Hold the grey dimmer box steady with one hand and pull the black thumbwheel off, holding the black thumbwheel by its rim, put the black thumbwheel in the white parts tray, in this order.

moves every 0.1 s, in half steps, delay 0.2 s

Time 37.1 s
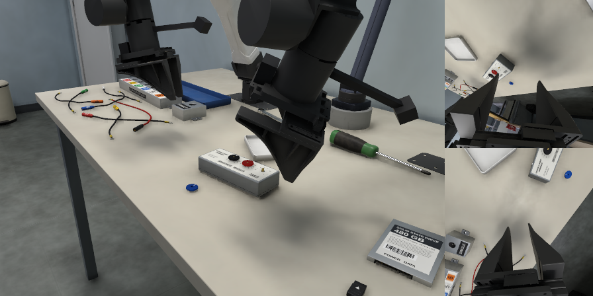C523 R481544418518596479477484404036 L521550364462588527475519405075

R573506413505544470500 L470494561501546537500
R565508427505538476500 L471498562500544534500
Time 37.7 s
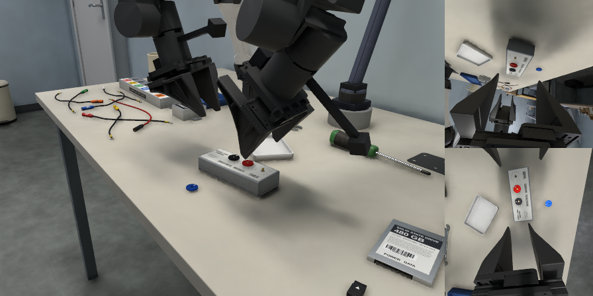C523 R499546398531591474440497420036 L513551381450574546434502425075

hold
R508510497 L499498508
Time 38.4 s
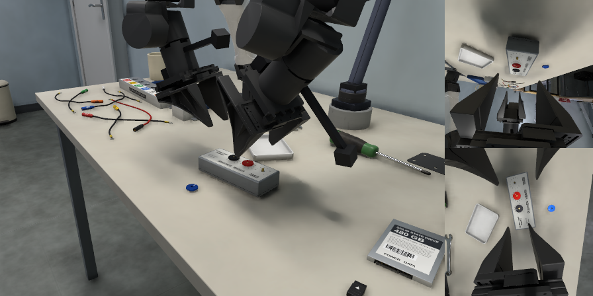C523 R501548396532591474439499421036 L512553382450572547432500427075

R544524466494492498500 L499538508503496503500
R537532471494492498500 L497540507503494503500
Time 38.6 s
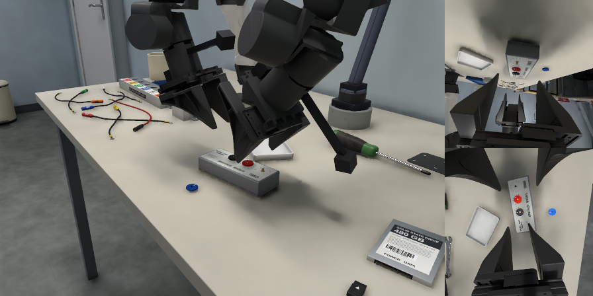C523 R504549393533590473440497420036 L512556382449572547433501426075

R527544480494492498500 L499546504504494501500
R516550491497492497500 L501548503503494499500
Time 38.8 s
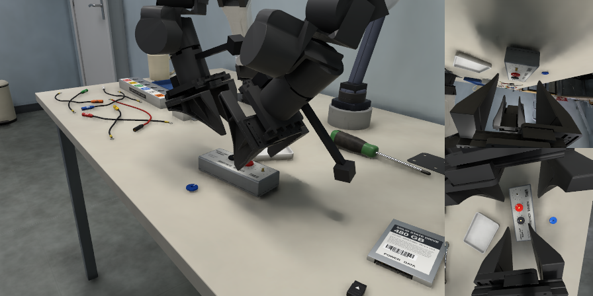C523 R507551390533590471443495418036 L512559383446570546434500425075

R511544498499494497500 L505542504503496497500
R508530501 L506528502
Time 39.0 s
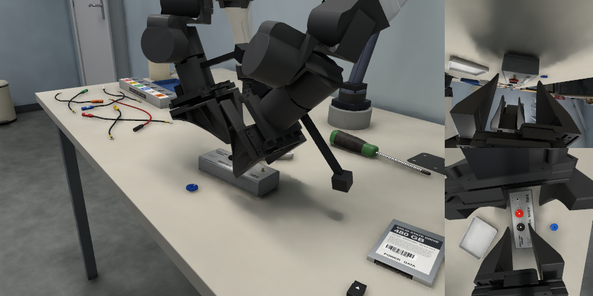C523 R508555389534589470444493417036 L511563383445570546436500423075

R506520502 L505516504
hold
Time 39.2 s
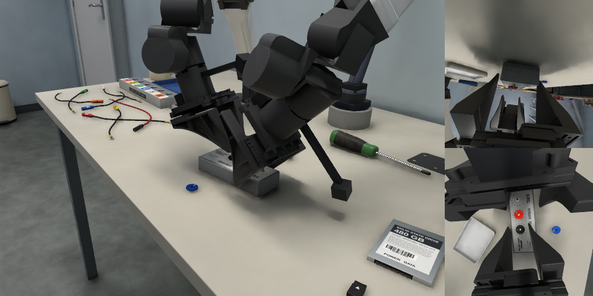C523 R509557389534589470445493417036 L512566383445570546437500423075

R508512501
L504510501501498498460
R506516502 L503510503501498498460
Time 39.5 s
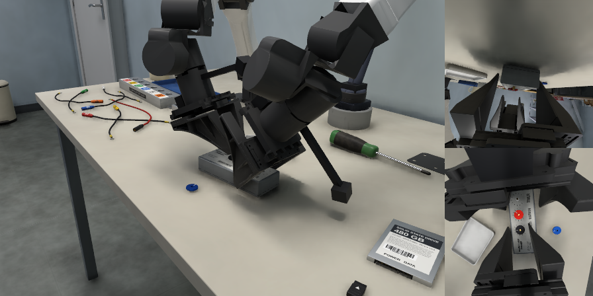C523 R509557389534589470445493417036 L512566383445569546436500423075

R505522504503496499500 L504508501501500498460
R505526504 L502506501501500498460
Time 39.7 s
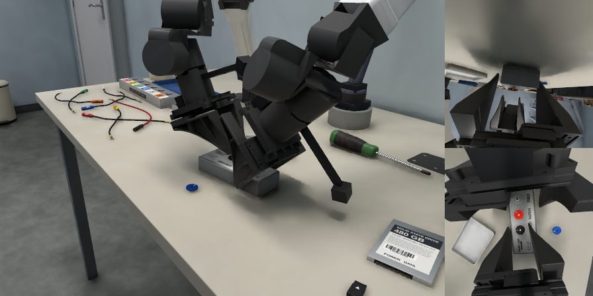C523 R509557389534589470445493417036 L512566383444569546437500423060

R505528504 L501506503501500498490
R505526504 L503506503501500498490
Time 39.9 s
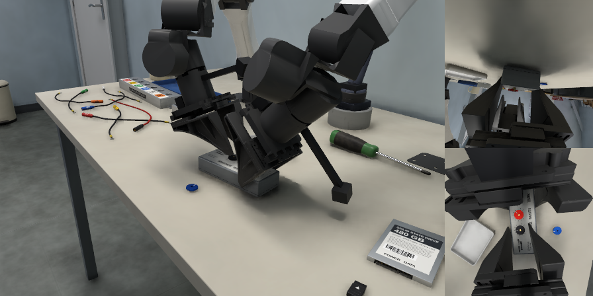C523 R508558389534589470446493416036 L512566383444569546437501422056

R502526505503498499500 L502506501501500498490
R505522504
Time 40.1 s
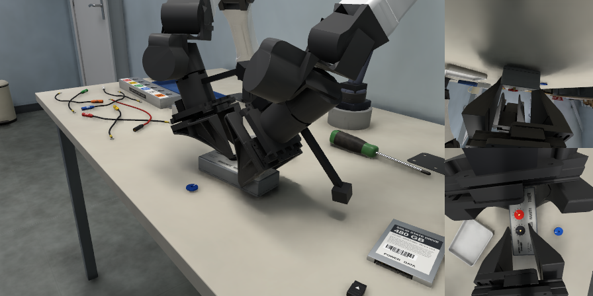C523 R508560389534589470446493416036 L512566383444569546437501422056

R505518504
R500514504503498499500
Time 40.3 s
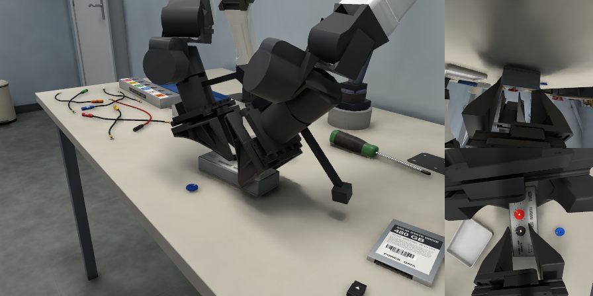C523 R509561389534589470446493416036 L512566383444569546437501422056

hold
hold
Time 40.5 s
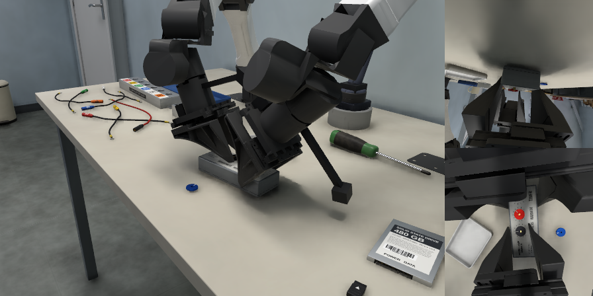C523 R508561389534589470446493416036 L512566383444569546437501422056

R503514503
hold
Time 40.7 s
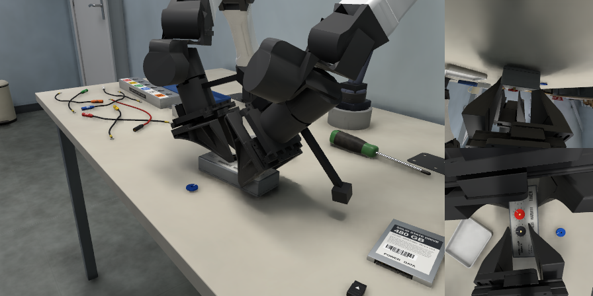C523 R509561389534589470447492416036 L512566383444569546437501422056

hold
R499514502503500497464 L513516499499498491500
R497514501 L523526496497498486500
L534534494497496481500
R501510503 L543544493495494474500
